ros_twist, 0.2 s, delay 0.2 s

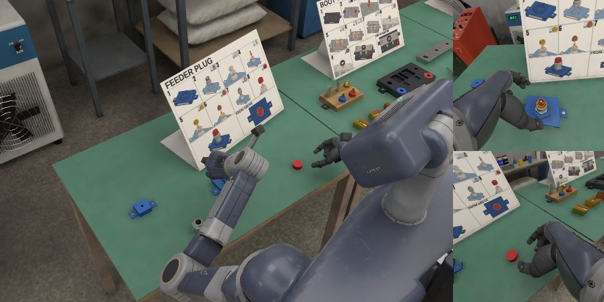R 461 -314 52, 54 46 -70, 65 -76 0, 27, tips 16 18 124, 15 76 125, 6 43 75, -10 40 66, -21 39 59. L 558 -45 88, 22 -41 -89, -89 -46 -1, 83, tips 15 2 124, 24 -96 126, 6 -95 125, -10 -40 66, -22 -39 59. Base. Camera -155 479 1051, 57 -42 -71, -59 -81 0

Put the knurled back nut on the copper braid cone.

right_twist: {linear: {x: -0.001, y: 0.002, z: 0.001}, angular: {x: 0.00, y: 0.00, z: 0.00}}
right_gripper: {position: 0.027}
right_thumb: {thumb_x: 0.000, thumb_y: 0.000, thumb_z: 0.000}
right_index: {index_x: 0.000, index_y: 0.000, index_z: 0.000}
right_middle: {middle_x: 0.000, middle_y: 0.000, middle_z: 0.000}
right_ring: {ring_x: 0.000, ring_y: 0.000, ring_z: 0.000}
right_little: {little_x: 0.000, little_y: 0.000, little_z: 0.000}
left_twist: {linear: {x: -0.079, y: 0.163, z: -0.010}, angular: {x: 0.52, y: 0.13, z: -0.50}}
left_gripper: {position: 0.051}
left_thumb: {thumb_x: 0.001, thumb_y: -0.019, thumb_z: 0.000}
left_index: {index_x: 0.000, index_y: 0.029, index_z: 0.001}
left_middle: {middle_x: 0.000, middle_y: 0.011, middle_z: 0.001}
left_ring: {ring_x: 0.000, ring_y: 0.000, ring_z: 0.000}
left_little: {little_x: 0.000, little_y: 0.000, little_z: 0.000}
cmd_vel: {linear: {x: 0.000, y: 0.000}, angular: {z: 0.00}}
